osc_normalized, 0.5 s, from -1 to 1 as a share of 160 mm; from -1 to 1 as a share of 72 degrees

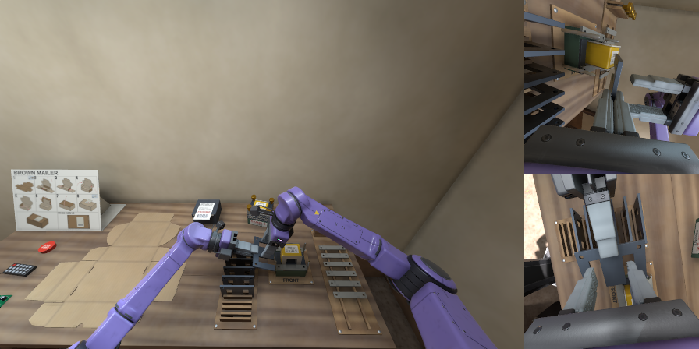R 499 -88 1028, 6 34 -94, 99 -17 0, 47. L 506 -47 1002, -16 -93 -34, -6 -34 94, 6. Base. Camera 138 -14 1565, 82 -13 -56, -16 -99 0

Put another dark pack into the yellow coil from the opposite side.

[0.010, 0.039, -0.108, 0.000, 0.000, 0.000, 0.00, 0.000, 0.000, 0.000, 0.000, 0.000, 0.000, 1.00, 0.000, 0.000, 0.000]
